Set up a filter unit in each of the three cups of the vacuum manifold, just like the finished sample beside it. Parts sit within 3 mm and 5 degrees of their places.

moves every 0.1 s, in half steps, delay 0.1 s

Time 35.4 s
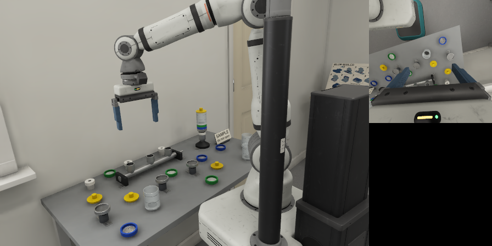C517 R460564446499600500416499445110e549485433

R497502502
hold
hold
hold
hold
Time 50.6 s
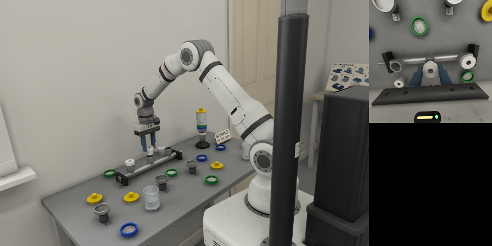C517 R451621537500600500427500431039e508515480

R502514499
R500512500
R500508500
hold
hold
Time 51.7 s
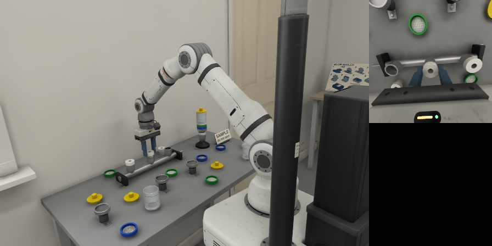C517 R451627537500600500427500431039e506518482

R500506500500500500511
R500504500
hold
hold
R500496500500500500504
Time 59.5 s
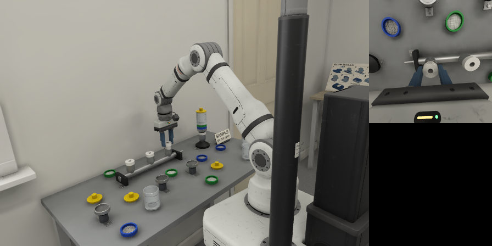C517 R471624556500600500427500431039e516518491

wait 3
R502508499
R502516499
R500520500
R500516500
R500510500
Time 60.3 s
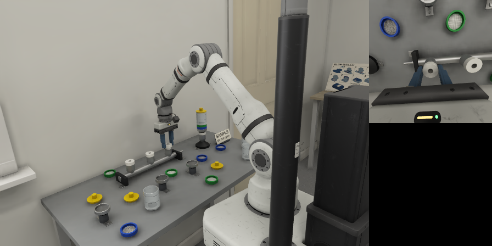C517 R471627556501600500427500431039e515519492

R500506500501500502512
hold
hold
hold
R500496500500500500505
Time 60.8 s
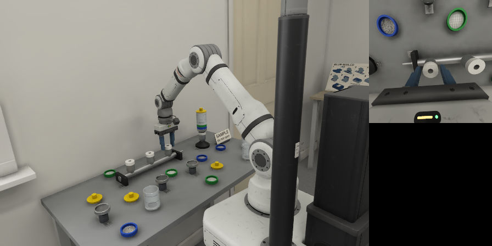C517 R471628556500600500427500431051e515519492

R502480499
R501464494500500500506
R500456476
R497462451500500500506
R494474417
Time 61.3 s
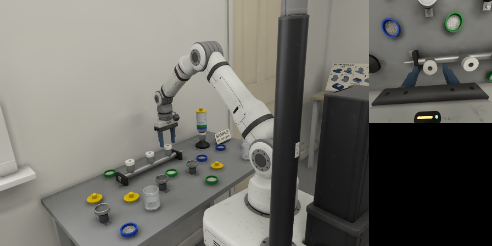C517 R471622553500600500427500431066e517514487

R492488394500500500506
R493498381
R495500380
R495500380
R495500380
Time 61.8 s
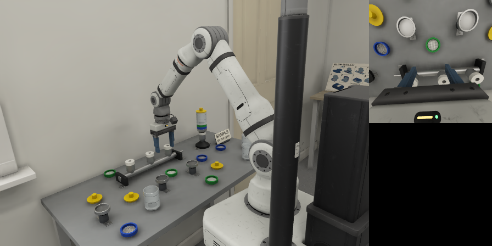C517 R469620526500600501427500431074e519502470

R492500379
R491502382497500499503
R493510395
R497520415
R498528448
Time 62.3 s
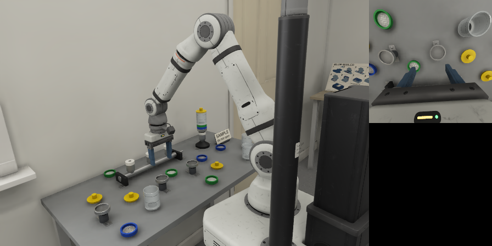C517 R467621497500600500427500431077e520497457

R498532477
R499528496
R498518501
hold
hold
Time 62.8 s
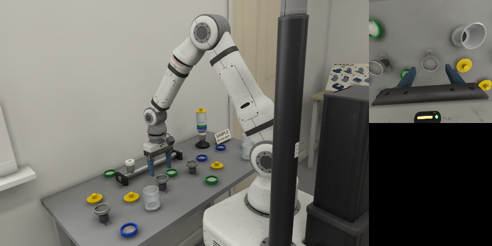C517 R467627492500600500427500431077e517498458

hold
R503514501
R503528501500500500491
R502540499
R500542500
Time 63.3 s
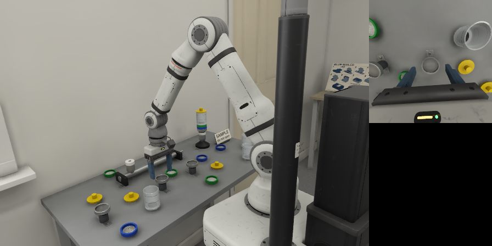C517 R467632492500600500427500431068e515500460

R500532500
R500516500
hold
hold
R500500500500500500460
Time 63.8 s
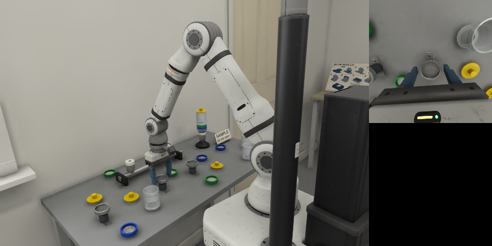C517 R467636492500600500427500431068e512502462

R500500500500500500460
R500500500500500500460
R500500500500500500460
R500500500500500500490
R500500500500500500490
R500496500500500500490
R500484500
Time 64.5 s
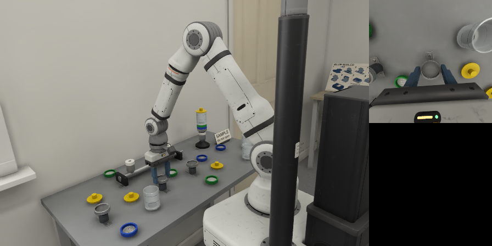C517 R467636492500600500427500431053e512502462

R500468500
R500456500
R495448503
R475444517
R453442535
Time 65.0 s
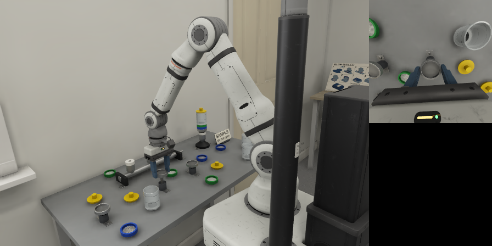C517 R467629492500600500427500431053e516499459

R432446549
R422450556
R416454558
R416454558
R417456560
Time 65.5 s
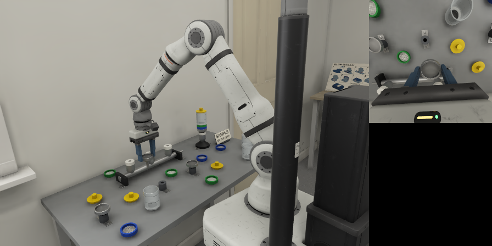C517 R451615504500600499427500431053e512502462

R421460557
R432476549
R447494536
R470512520
R490522507
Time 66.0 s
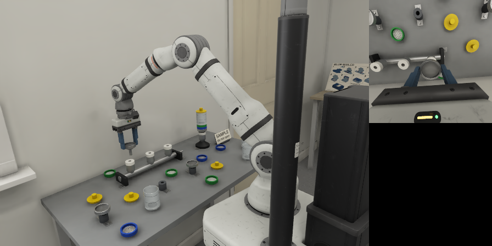C517 R432608517500600499427500431053e502512469

R500522500
R502514499
R500506500
hold
hold
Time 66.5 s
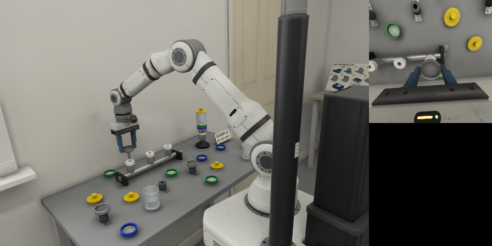C517 R431612518500600499427500431053e500514470

hold
R502504499
R500510500
R500514500
R500514500
R502514499
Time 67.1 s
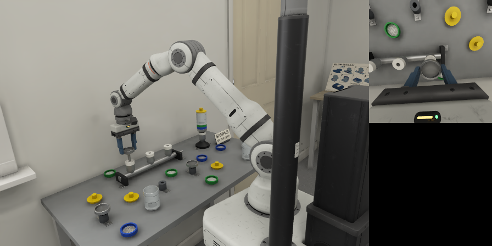C517 R431615518500600499427500431053e499515471

R502514499
R500508500
hold
hold
hold
R500512500
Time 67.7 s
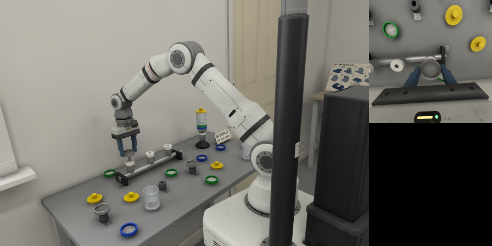C517 R431617518500600499427500431053e499516471

R500524500
R502530499
R500522500
R502514499
R500510500500500500511
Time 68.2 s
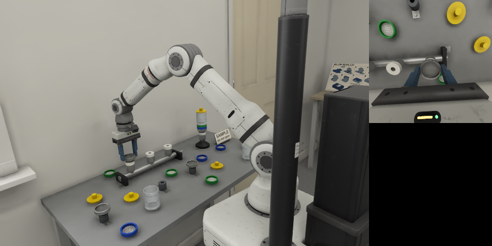C517 R431622518500600499427500431053e497518472

hold
hold
hold
R502496499
R502480499
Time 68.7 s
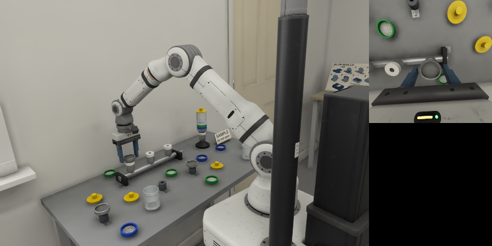C517 R431623518500600499427500431064e497518472

R499464496500500500504
R495456479
R493460454500500500503
R487476421
R484490397
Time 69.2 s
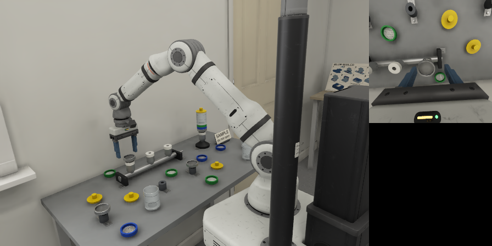C517 R430614509500600500427500431071e499513466

R482500383
R481502382500500500505
R482504383
R480504383
R481504382
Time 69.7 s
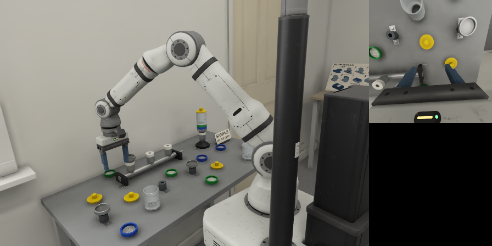C517 R426615483500600500427500431076e499508455

R481504382
R482508383
R483514388
R484528407
R488542430
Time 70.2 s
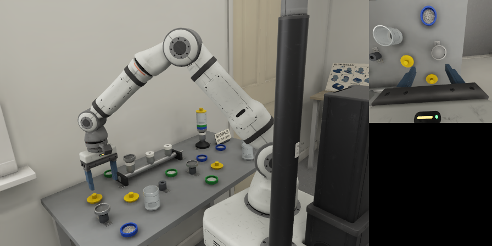C517 R421618451500600500427500431076e496507440

R494546463500500500500
R497540485
R502526499
R501516502
R500506500
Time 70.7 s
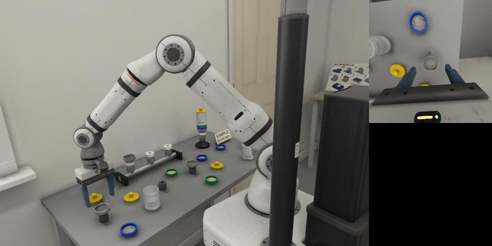C517 R420627447500600500427500431076e492511438

R500502500
hold
hold
R500512500
R499528498500500500492
R501540497
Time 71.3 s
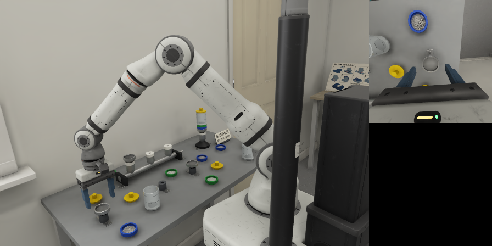C517 R420629446500600500427500431076e491511438

R502542499
R500530500
R500516500
R500504500
hold
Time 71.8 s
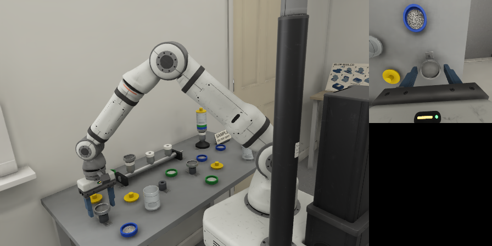C517 R420636446500600500427500431068e487515438

hold
R500500500500500500460
R500500500500500500460
R500500500500500500460
R500498500500500500460
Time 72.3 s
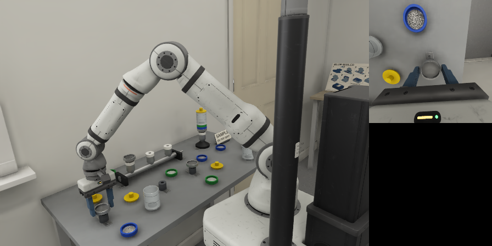C517 R420636446500600500427500431054e487515438

R500498500500500500490
R500498500500500500490
R500496500500500500490
R500484500
R500468500
R501454502
R505448507
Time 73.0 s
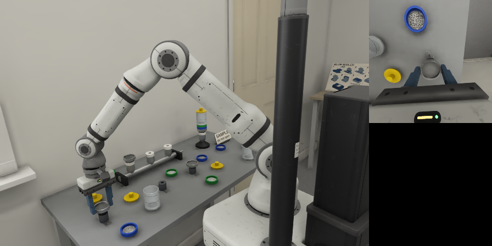C517 R420634446500600500427500431053e489513438

R518448529
R534454557
R549464581
R555472593
R557476597
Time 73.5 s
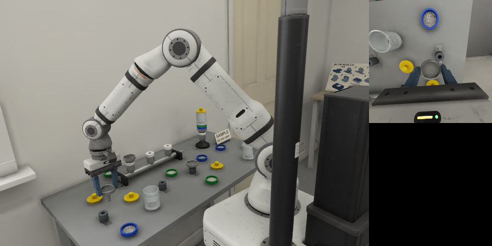C517 R426622456500600500428500431053e498506442

R557476599
R554476599
R549476602
R543476604
R538476608
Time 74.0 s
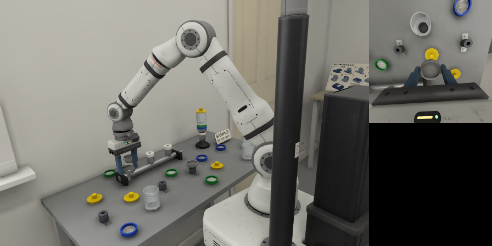C517 R441616484500600500427500431053e509502454

R533476608
R527476610
R521476612
R517476612
R516476611
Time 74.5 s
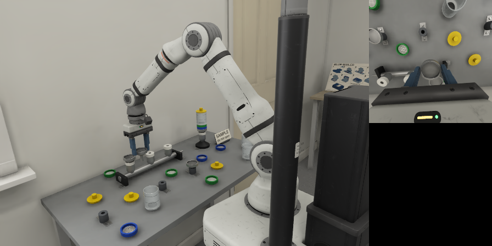C517 R447610509500600500427500431053e512503463

R515480609
R513492596
R509506576
R505518543
R501526516
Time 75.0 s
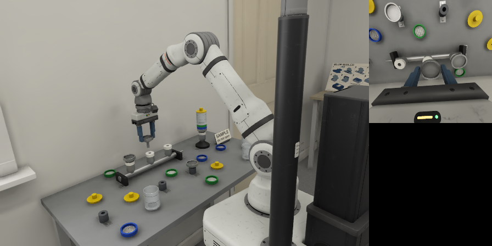C517 R451608536500600500427500431053e511511477

R501522502
R502516499
hold
hold
hold
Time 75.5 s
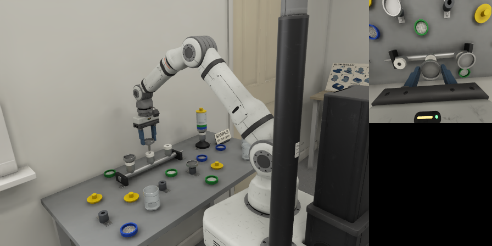C517 R451612537500600500428500431053e510512478

R500506500
R502512499
R501516497
R501512497
R500512500
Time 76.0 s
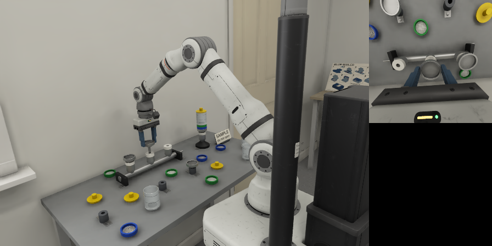C517 R451615537500600500427500431053e509513479

R500512500
R500510500
hold
hold
hold
R500510500
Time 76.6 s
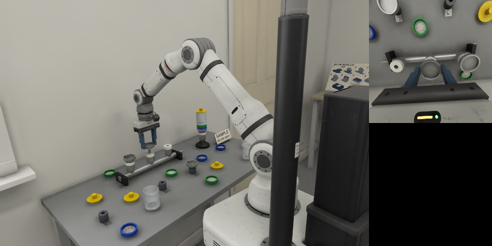C517 R451617537500600500427500431053e508514479

R500522500
R502528499
R500524500
R502516499
R500510500500500500511
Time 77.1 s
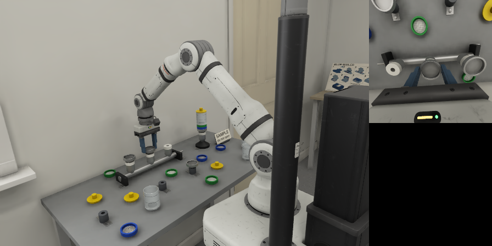C517 R451622537500600500427500431053e507516480

hold
hold
hold
R502496499500500500503
R502480499
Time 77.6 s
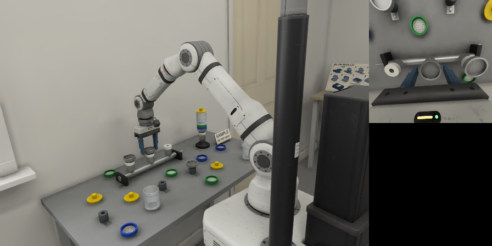C517 R451623537500600500427500431067e507516481

R504464499500500500503
R521458495
R544464486500500500503
R575482478
R599498471500500500503
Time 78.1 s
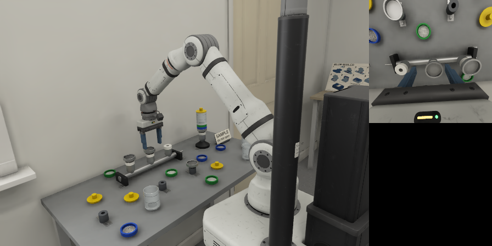C517 R457615535500600500427500431073e511511478

R613510466
R615512466
R614514465
R611516467
R599522471
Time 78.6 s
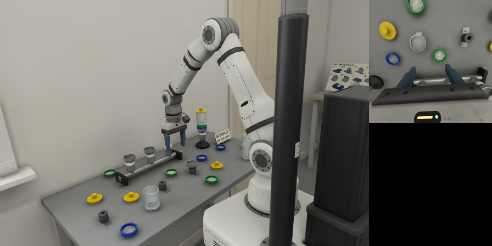C517 R485618527500600500428500431076e526500471

R581528476
R547534484
R520534494
R503526501
R500516500
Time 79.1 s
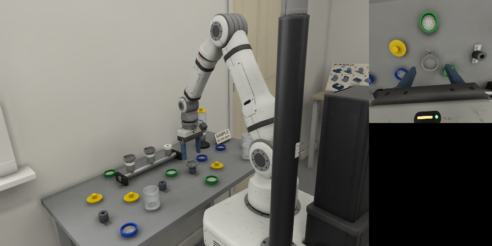C517 R499626523500600500427500431076e532498471

R500506500
hold
hold
hold
R502514499
R500528500498500501492
